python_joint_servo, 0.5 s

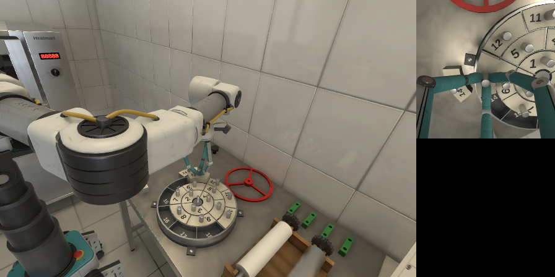R joints 79 84 -78 96 -91 89 -3, 444 -479 77, 0 1 -100, -97 -26 0, 9, tips 0 -11 199, 9 6 199, -8 6 199. Torso joints 369. Base. Camera 6 -819 543, 70 50 -51, 61 -79 7
arm.servo_j([1.376, 1.459, -1.366, 1.669, -1.596, 1.558, -0.050])
arm.gripper.move(0.009)
arm.move_thumb(0.000, -0.011, 0.199)
arm.move_index(0.009, 0.006, 0.199)
arm.move_middle(-0.008, 0.006, 0.199)
torso.move(0.369)
base.move(0.000, 0.000, 0.000)

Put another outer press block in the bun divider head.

arm.servo_j([1.358, 1.461, -1.374, 1.672, -1.600, 1.524, -0.048])
arm.gripper.move(0.000)
arm.move_thumb(0.000, -0.002, 0.196)
arm.move_index(-0.004, -0.001, 0.194)
arm.move_middle(0.005, -0.001, 0.194)
